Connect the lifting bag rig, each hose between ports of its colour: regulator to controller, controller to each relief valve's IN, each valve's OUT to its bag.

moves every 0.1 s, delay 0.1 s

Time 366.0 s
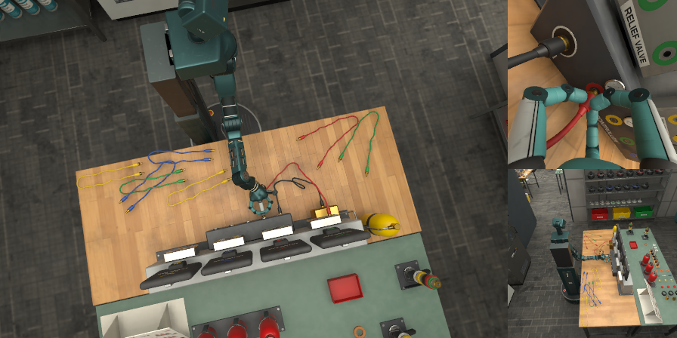C582 R511859241523542412421456458011t500482636i505503627m485509635e474826350

R500501500t500498499i506503506m499501499
R500501501t500497499i507504506m498501499
R499501506498501500500t500497500i505503502m497502500
R499501511495502500500t500495500i507504502m495503501
R499501513493502499500t500497501i508505503m497502501
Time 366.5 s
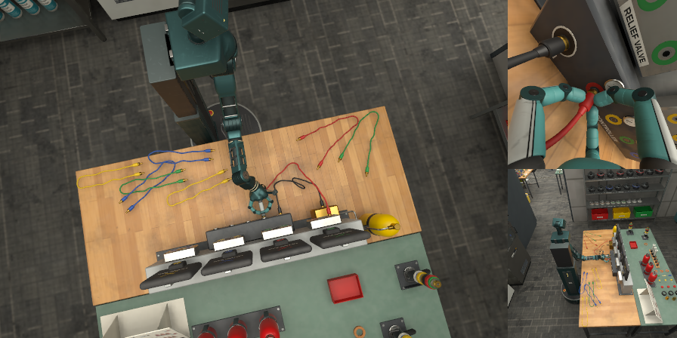C582 R511859242522541412420455459018t500479635i510506632m483510634e474827351

R499500512493502499500i508504503m498501501
R499500508
Ri503502502m500500501
Ri502501501
Rm500500501
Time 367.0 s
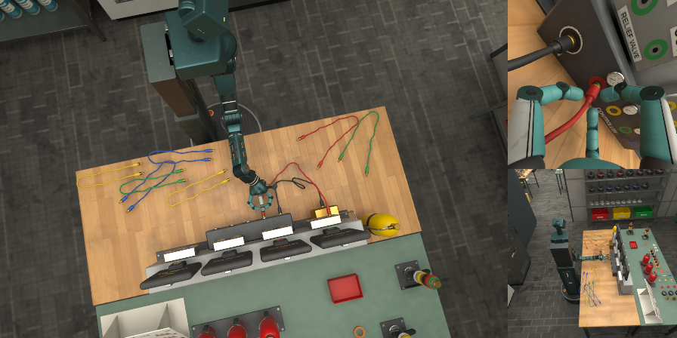C582 R510859247520533408419453465030t500476636i519511636m480512636e473830359

Rt500503500i498499500m502499500
Rt500505500i496498500m504498500
Rm504498500
Rt500504500i496498500m504498500
Rt500503500i496498500m504498500
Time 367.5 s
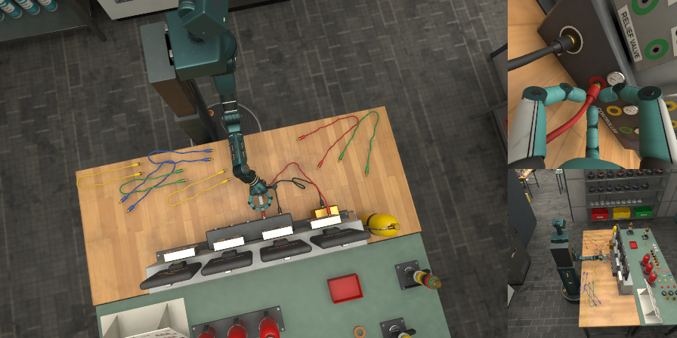C582 R510859247520534408419453465022t500481636i517510636m483510636e473830359

Rt500503500i496498500m504498500
Rt500503500i496498500m504498500
Rt500504500i496498500m504498500
Rt500504500i496498500m504498500
Rt500504500i496498500m504498500
